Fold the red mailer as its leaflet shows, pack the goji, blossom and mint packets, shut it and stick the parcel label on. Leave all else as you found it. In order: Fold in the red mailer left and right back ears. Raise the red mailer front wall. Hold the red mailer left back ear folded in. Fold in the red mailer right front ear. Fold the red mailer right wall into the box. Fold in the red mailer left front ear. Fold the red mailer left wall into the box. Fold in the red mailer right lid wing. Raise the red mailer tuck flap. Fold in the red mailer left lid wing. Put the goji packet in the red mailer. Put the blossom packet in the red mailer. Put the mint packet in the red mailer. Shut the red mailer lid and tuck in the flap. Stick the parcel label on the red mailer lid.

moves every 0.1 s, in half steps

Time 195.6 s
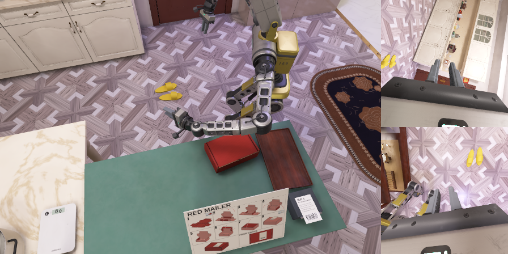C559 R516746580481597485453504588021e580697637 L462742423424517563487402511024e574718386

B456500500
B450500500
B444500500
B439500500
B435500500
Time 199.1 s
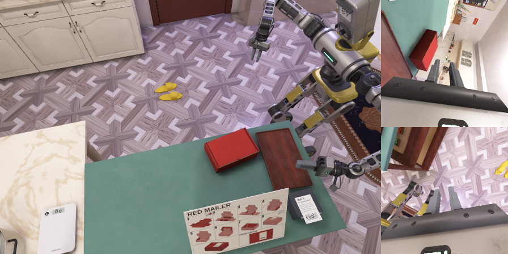C559 R587746512490597478418504557021e618696592 L610742348404517522483402504024e726717366

B501500502
B502500504
B502500506
B502500508
L502500500 B503500509
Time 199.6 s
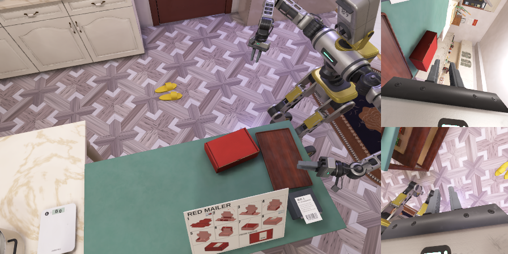C559 R587745511490597478417504556021e616696591 L611742346404517520483402504024e728717366

B504500510
B504500511
B504500512
B505500513
B505500514
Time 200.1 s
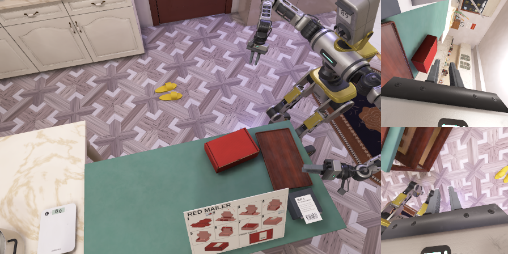C559 R584745505491597477415504552021e610696586 L616742342403517516483402503024e731717367

B505500516
B505500516
B506500517
B506500517
B506500517
